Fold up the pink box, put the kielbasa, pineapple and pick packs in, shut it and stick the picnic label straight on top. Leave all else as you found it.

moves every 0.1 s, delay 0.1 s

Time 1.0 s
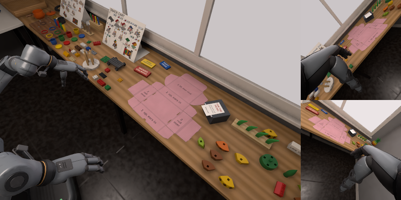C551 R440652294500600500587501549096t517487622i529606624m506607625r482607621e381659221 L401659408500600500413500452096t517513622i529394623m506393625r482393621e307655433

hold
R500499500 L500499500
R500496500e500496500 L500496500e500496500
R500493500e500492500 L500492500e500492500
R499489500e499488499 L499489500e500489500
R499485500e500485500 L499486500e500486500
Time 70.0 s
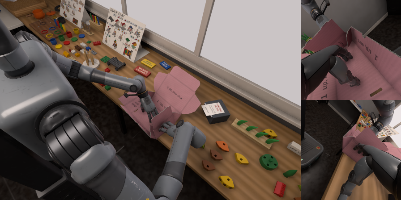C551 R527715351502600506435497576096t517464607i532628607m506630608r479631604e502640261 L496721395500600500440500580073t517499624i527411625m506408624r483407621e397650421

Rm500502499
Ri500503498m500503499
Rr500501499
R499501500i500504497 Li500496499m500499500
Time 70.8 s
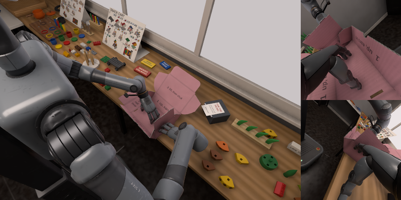C551 R528714347500600510434493575096t517464607i532632605m506632607r479632603e501639259 L495722395500600500440500580096t517514621i529391620m506393620r482392617e398650421

R499509455504501496500i500498501m500499500r500499501 L500488500t501519485i502485489
R491511453502502495500 L496476502t500509492m500493495r499493494
R479506458499502497500 L477478513501498501500t500503496
R469500465496503498500 L456485525502496502500m500499499
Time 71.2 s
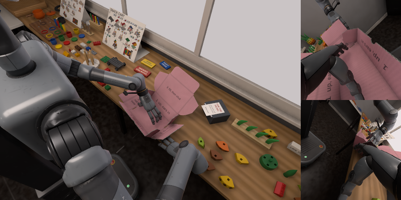C551 R526718328506599514435493576096t517464607i532630606m506632607r480631604e493634246 L494715396500600501439499580096t517537607i532371606m506369608r480371605e396650423

R462496471493504499500e483474471 L448490533502495502500
R459495477492504499500 L449492538500494503500t500501499
R459495494493504500500 L452495541497492504500
R460496513494504501500 L457497541494491505500
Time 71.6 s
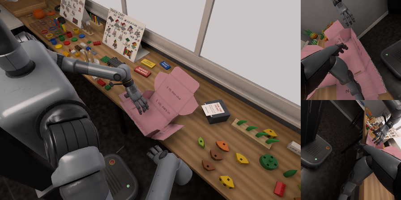C551 R509716316508600504440502580096t517464607i532630606m506632607r480631604e485623233 L472711411496600502433496574096t517536607i532370606m506369607r479369604e375644429

R460499526496504501500 L465498535489487508500
R462502532499504500500 L473498528485482510500
R464503534500504500500 L479496523484480511500
R465503535501503500500 L483495520484480511500
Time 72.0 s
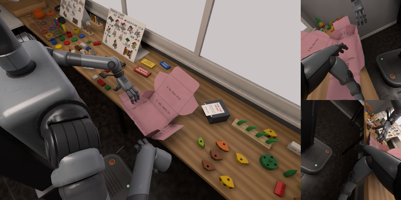C551 R492716328507600499445505583096t517464607i532630606m506632607r480631604e480628233 L457710424486597482418499557096t517536607i532370606m506369607r479369604e364636431

R468503537502502499500e478532519 L489495516484480510500
R470503538502501498500e477532522 L494496513484480510500
R470502540502501498500e478530524 L499497508484480510500
R471502540502502498500 L503498503484480510500
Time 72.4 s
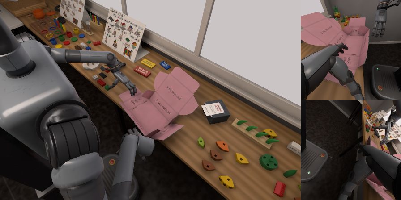C551 R478717344509600500447504585096t517464607i532630606m506632607r480631604e471642242 L453707430481587454405496531096t517536607i532370606m506369607r479369604e362635431

R473503541 L506499500484480510500
R477503538501500499500 L509499500484480510500
R486502524 L512499501484480510500
R495501508501500500500 L515499502484480510500
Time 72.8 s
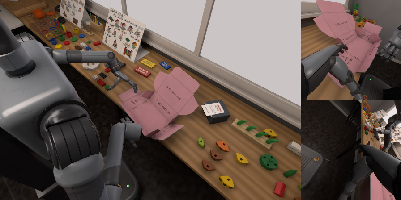C551 R467718361511599502449504586096t517464607i532630606m506632607r480631604e464653255 L457706429487569429401484503096t517536607i532370606m506369607r479369604e363637430

R500500500 L516499502484480510500
L518498502485480510500
L520497503485480510500
L521497505484479509500
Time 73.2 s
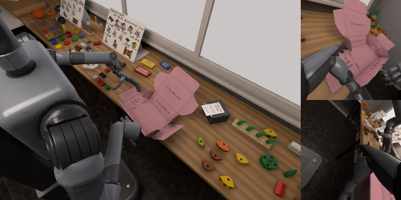C551 R467718362511599502449503586096t517464607i532630606m506632607r480631604e463654256 L465704430501549413408466479096t517536607i532370606m506369607r479369604e366639430

L522497506484479509500
L524497507484480510500
L525497508484480510500
L527497508484480510500
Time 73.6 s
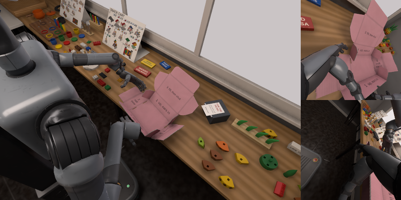C551 R467718362511599502449503586096t517464607i532630606m506632607r480631604e463654256 L476702432523529407424446464096t517536607i532370606m506369607r479369604e370641429

L532497508484479510500
L537498507485479510500
L540499503484479510500
L541498497485480509500
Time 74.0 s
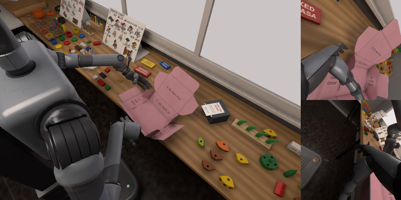C551 R467718362511599502449503586096t517464607i532630606m506632607r480631604e463654256 L491700436548513413446426459096t517536607i532370606m506369607r479369604e377643429

L540498483488485507500e517502501
L536497472492490504500
L520499480496494502500
L506499492499498501500
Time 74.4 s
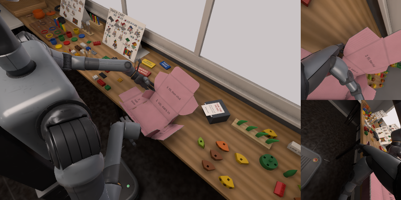C551 R467718362511599502449503586096t517464607i532630606m506632607r480631604e463654256 L507699429563505422461416463096t517536607i532370606m506369607r479369604e385645429

hold
L499500501
hold
hold
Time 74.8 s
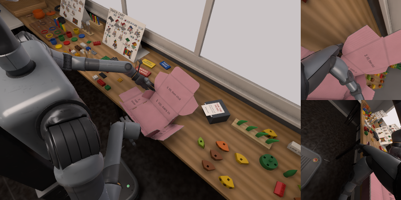C551 R467718362511599502449503586096t517464607i532630606m506632607r480631604e463654256 L508699427564505424462415463096t517536607i532370606m506369607r479369604e385645429

R497499514 L494501496501506499500
R495498526 L488502492503510497500
R499497523 L483502490507508490500
R505497512e501504511 L479503488512504483500
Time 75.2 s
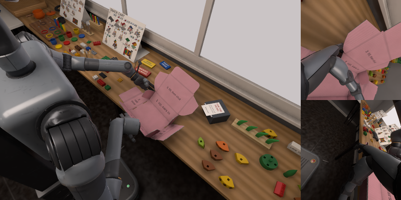C551 R466718369511599502449503586096t517464607i532630606m506632607r480631604e463657261 L505700425557505418455418463096t517536607i532370606m506369607r479369604e385645429

R508498506 L477504485515502480500
R509499505 L478504484515502480500
R510500506 L480507486515501479500i500500501r500500501
R509500506 L482509489514501479500
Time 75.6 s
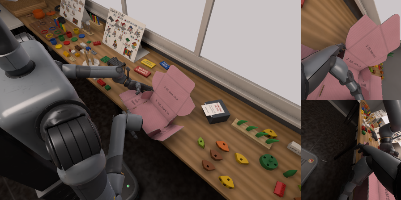C551 R469717372511599503448503586096t517464607i532630606m506632607r480631604e465658265 L495701419556506417433445451096t517536607i532370606m506369607r479369603e373650419

R508500506 L482510490514502480500r500501501
R507500505 L484509490514502481500
R504500503 L490506493509501488500i500501501
hold
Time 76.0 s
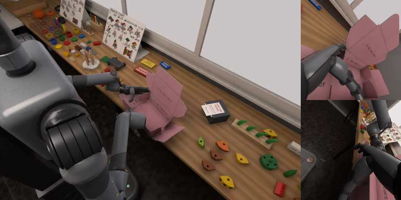C551 R472717374511599503448503586096t517464607i532630606m506632607r480631604e467659267 L489705416556505418421475444096t517536607i532369606m506369607r479369604e371658404

hold
Li500502501r500502501
Rr500501500
R501500500 L499501500501500499500
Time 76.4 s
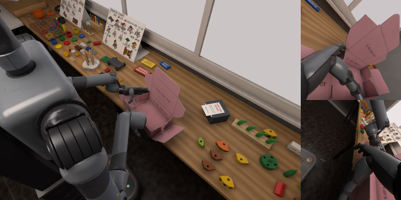C551 R473717374511599503448503586096t517464607i532630606m506632607r480630604e468659268 L488705415556505418420479444096t517536607i532370606m506369607r479369604e371658402

L499503499502501497500
Rr500501500 L499504499503501495500
L499505499504501494500
L498506499505501494500
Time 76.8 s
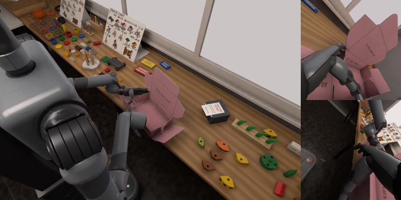C551 R473717374511599503448503586096t517464607i532630606m506632607r479631604e468659268 L488707415556505417418486444096t517536607i532370606m506369607r480370604e373659401

L498506499505501494500r500499500
L499505499504500496500t496500499
R499500499 Lt493500499
R492500489
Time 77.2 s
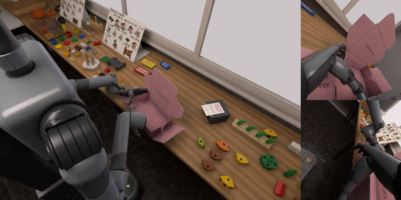C551 R473717374511599503448503586096t517464607i532630606m506632607r479631604e468659268 L487708415556505417417494444096t524537606i532370606m506369607r479369604e376660399

R487500476 Lt491500499
R499499462498503502500r500499500 Lt490500499
R514498453497505503500 Lt488500499
R524499450498505504500e502476461 Lt487500498
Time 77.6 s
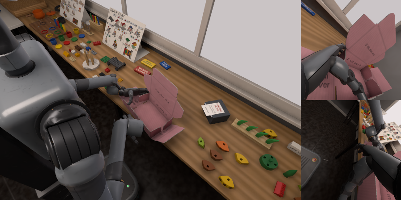C551 R471717362509600501451504587096t517464607i532630606m506632607r479631604e465655259 L487708415556505417417493444096t524537606i532370606m506369607r479369604e376660399

R528500450498505503500 Lt486500498
R530501452500504502500 Lt485499499
R531503453502504501500 Lt484499498i500501500
R532504454504504500500e507464470 L499504500t484499498
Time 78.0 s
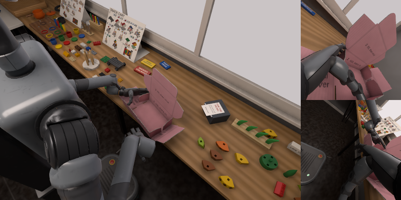C551 R481717342505600500456503590096t517464607i532630606m506632607r480630604e467643242 L487708415556505417417493444096t522538606i532370606m506369607r479369604e376660399

R531504456504503499500e507465475 L499504500502500497500t484499498
R520502474 Lt483499498
R508501492500501500500
R501500501 Lt483498498
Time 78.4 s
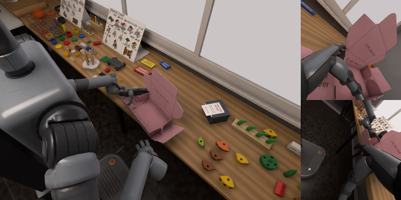C551 R493718325506600505461498592096t517464607i532630606m506632607r480630604e470629231 L487707414555505417417492444096t520537606i532371606m506369607r479369604e376660399

Lt483498498i500500501
Lt482498498
hold
R500501501
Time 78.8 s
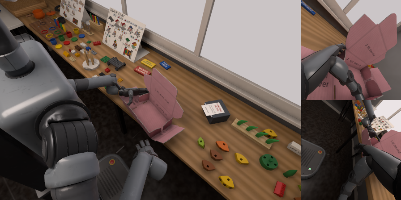C551 R493718325506600504461498592096t517464607i532630606m506632607r480630604e470629231 L487707414556505417417492444096t519537606i532370606m506369607r479369604e375660399

hold
hold
hold
R512506494507497497500t500505503i499494505m500494505r501494505 L499506501t494497502i500502502m500501501r501505504
R523511486515495494500t500508508i499489510m500488510r501489509e515483494 L500506502t497493505i500505503m500502501r501507505
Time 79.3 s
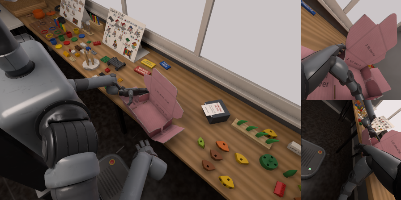C551 R493718325506600504461498592096t517464607i532630606m506632607r480630604e470629231 L487707414556505417418491444096t519537606i532370606m506369607r479369604e375660399

R530513482518495493500t500511509i499488510m500488510r501488510e512487496 L500505502t497489508i500507505m500504502
R530511486517495493500t500512507i499488509m500488509r501488509e500501501 Lt495488508i500507504r500503501
R526504499511497496500t500512506i498486509m500487508r501488508e501510506 Li500505503m500503502r500502501
R521499512504499499500t500509504i499487507m500487507r501487506e509511509 Lt493493504
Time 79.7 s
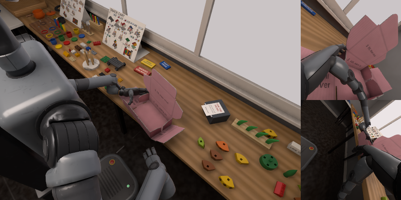C551 R505723320515595528453481586096t517474616i530618617m506619618r481618615e473625230 L487708415555505417417493444096t524534609i531375610m506372609r480375608e376660400

R519497517t500505502i498486505m500487504r501487504e514508510 Lt493496502m500501502r500499500
R515494519499498501500t500502501i498485503m500488502r501488502 Lt493498501i500500501
R511485520494487503500t500503501i499490500m500489500r501490501
R508478520488476506500t500504502i499492499m500487500r501488500 Lt492499501
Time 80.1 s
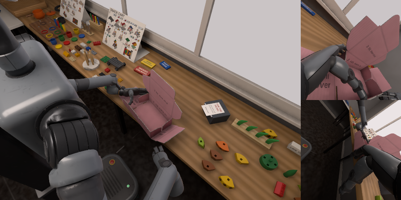C551 R513721326515594532452479585096t517483620i528599626m506603624r482602621e479629234 L487708415555505417417493445096t524532610i531377611m506374611r480374608e376660399

R508479521487475507500t500509503i499492499m500488500r501488500
R508485521490480506500t500511503i499489500m500488501r501489500 Lt493498501m500500501
R509490519495488505500i500495500m500495500r500495500
R512493518498496505500t500509501i500495500m500495500r500495500
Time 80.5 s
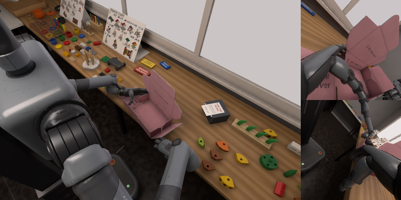C551 R515714333499598520429485569084t517489622i527589625m506590624r484589621e497629245 L487708415555505417417494444096t524534609i531376611m506374611r480374608e376660399

R514493518500499504500t500511500i500497500m500496500r500496500 Lt492498501
R515492517500500503500t500511500
R514491516500501504500t500510500m500498500
R513490516500502505500t500502500i500497500m500498500
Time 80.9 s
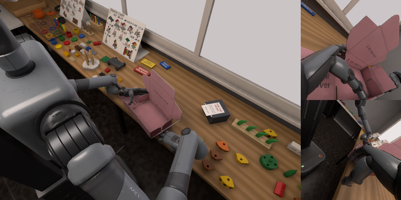C551 R521710342491598517425482564061t517504624i527582625m506582625r484582621e502633253 L487708415556505417417494444096t525533609i531376611m506374612r480374608e376660399

R512488514501504506500t500513500i499491499m500495499
R511486513502505506500t501527496i499484497m500491498
R507486510502505505500t502534494i499483497m500491498
R502488508502505505500t499494500i501508501m500505501
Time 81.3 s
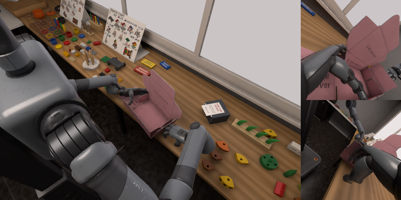C551 R526705348484597519431475567040t517518624i526573624m506577624r484582621e505634258 L487708415556505417417494444096t524534609i531376611m506374612r480374608e376660399

R496491509503505505500
R490494511504506504500
R487496514504506503500t500491500m500504500
R486498515504506503500i500502500
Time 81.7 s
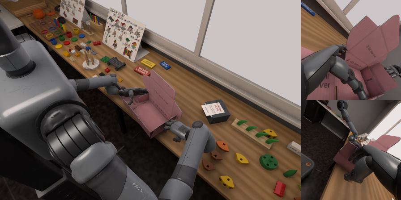C551 R524700352479595525438467571049t517515624i527580625m506581625r484582621e504635258 L487708415556505417417494444096t524534609i531376611m506374612r480374608e376660399

R485498517504506503500e494505499
R485499518504505503500e495505501
R485500519503504503500e496507504
R485501520503503502500
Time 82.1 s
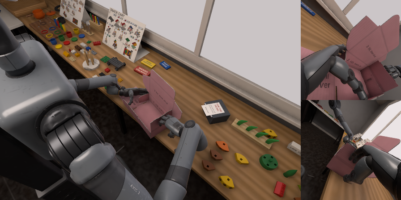C551 R518699360477592532446461574053t517512623i527581625m506582624r484582621e501637257 L487708415556505417417494444096t524534609i531376611m506374612r480374608e377660399

R486505520
R486510520
R489515516499500499500i500504500
R492518512498500499500i500505500
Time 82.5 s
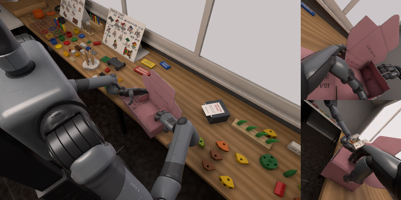C551 R513700367476591535449457575051t517512623i526578624m506582624r484582621e500641261 L487708415556505417417494444096t524534609i531376611m506374612r480374608e376660399

R496512506m500499500
R499505502i500501500
Ri500499500
hold
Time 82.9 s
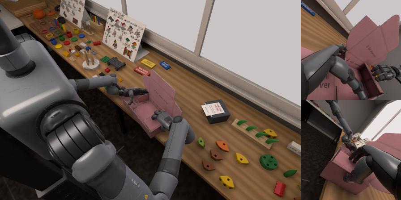C551 R510706371477591534448459575054t517512623i527583625m506582624r484582621e500643264 L487708415556505417417494444096t524534609i531376611m506374612r480374608e376660399

R501502501499500499500t500503500i500497500m500498500r500497500
R500506504495499496500t500505500i500495500m500495500r500495500
R500510508490499493500i500495500
R500511507488500492500t500499500i500495500m500495500r500495500
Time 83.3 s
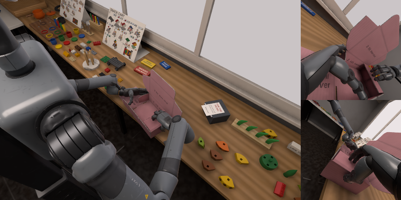C551 R510707372479593531447463576050t517514623i527580625m506581624r485580621e500643265 L487708415556505417417494444096t524534609i531375611m506374612r480374608e376660399

R500512504488500492500i500495500m500499500r500495500
R500512502489500492500i500495500m500501500r500495500
R501510501491500493500t500501500i500501500m500500501
R502510499493500494500t500507500i500498500m500498500r500498500
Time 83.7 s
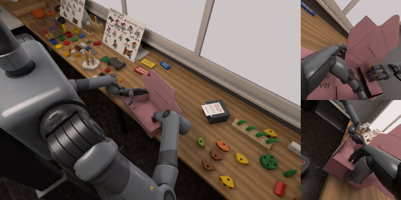C551 R510712373490599514443483581046t517513623i526574624m506578624r485574621e504642269 L487708415556505417417494444096t524534609i531375611m506374612r480374608e376660399

R502510498494500495500t500508500m500497500r500498500
R502509498494501496500i500496500
R502508498495501497500t500505500i500496500m500497500
R502507497496500498500t500505500i500496500m500496500r500498500
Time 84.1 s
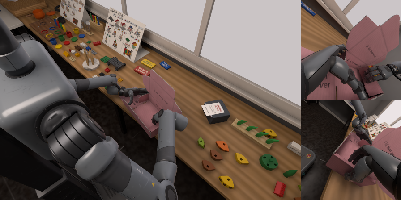C551 R510715372497600506443494582040t517518623i526573624m506576624r485571621e505642271 L487708415556505417417494444096t524534609i531375611m506374612r480374608e376660399

R503505497i500496500
R503503496499500499500t500505499i500496499m500496499
R503502496t500504499i500495499m500496499r500499500
R503502496500500500500t500504499m500497500
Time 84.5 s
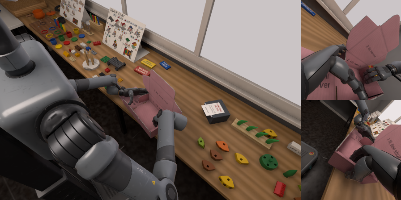C551 R511717371500600501443499582030t517524623i526570624m506572624r485570621e506642272 L487708415556505417417494444096t524534609i531375611m506374612r480374608e376660399

R504501496501500501500r500499500
Rt500503500i500495500m500498500r500499500
Rt500503499i500494499m500497499r500498500
R502501499t500505499i499493499m500496499
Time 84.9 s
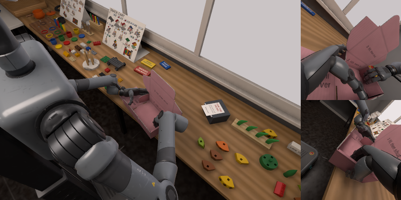C551 R512717370499600502443498582025t517528622i526569624m506570624r485569621e505641271 L487708415556505417417494444096t524533610i531376611m506374612r480374608e376660399

R501500500t501505499i499492498m500496499r500498499 L501500500500500500500
Rt501506499i499492498r500498499
R501500500t501508498i499492498m500496499r500498499
Rt501509498r500499500
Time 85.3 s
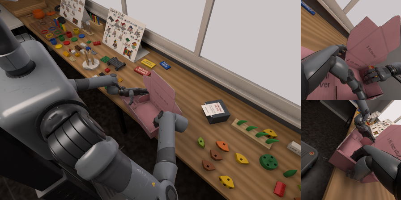C551 R512717370499600502443498582022t517529622i525567624m506568624r486567621e505641271 L488708415555505417417492444096t522533610i531376611m506374612r480374608e376660399

Rt501510497i499491498
Rt501511497m500496499 L499502501
R502501500t501512497i499490498r500498500 L498504501503500497500
R502502499t501513496i499489497m500495499 L498505502
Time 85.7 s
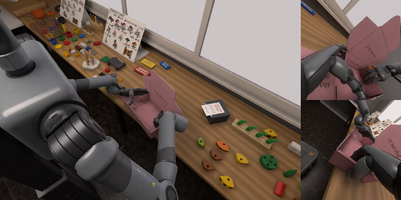C551 R512717369499600502443498582021t517530622i525566624m506567624r486567621e505641271 L488708415555505417417492444096t522533610i531376611m506374612r480374608e376660399

Rt501514496 L498505501503499497500
Rt502515496i499488497m500494499r500497499
R502502500t502516495i499487496
Rt502518494m500493498
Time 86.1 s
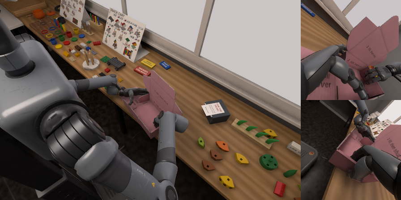C551 R512718369499600502443498582020t517530622i525566624m506567624r486566621e505641271 L487708415556505417418495444096t526533610i531376611m506374612r480374608e377660399

R502502499500500500500
R502502499502500501500t502520494i499486496
R503501498504500503500
R503501498504500503500t503521493i499485496m500493498
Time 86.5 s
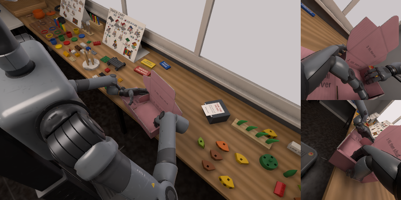C551 R512718369498600504443496582019t517530622i525566624m506566624r486566621e505641270 L487708415556505417418495444096t526532610i531376611m506374612r480374608e377660399

R503501498505500503500t503522492i499482495m500491497r500497499
R502501498505500504500
R502500499505500504500t503523491i498481493m500490496r500496499
R502500500505500504500
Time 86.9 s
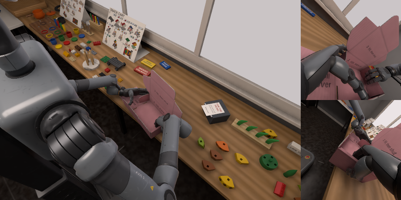C551 R513717369493599511443487581014t517534622i525564625m506565624r486565620e504642269 L487708415556505418418495443096t526533610i531376611m506374612r480374608e377660399

R501500500505500504500t503523491i499483494m500491497r500497500
R499499500505500503500t504522491i499484494
R499499500504500503500t504522490m500494498r500498500
Rt504523489i499483493m500492497r500497500
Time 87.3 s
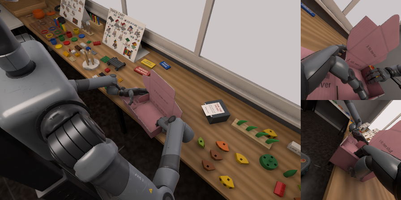C551 R514717368488597519444478580004t516539621i525558624m506560623r486562620e503642268 L487708415556505418418495443096t526533610i531375611m506374612r480374608e377660399

Rt505524489m500491497r500497499 Lt491499500
Rt505525489i498482493r500497499
Rt505526487i498481492m500491496r500496499
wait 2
R499502502495500497500
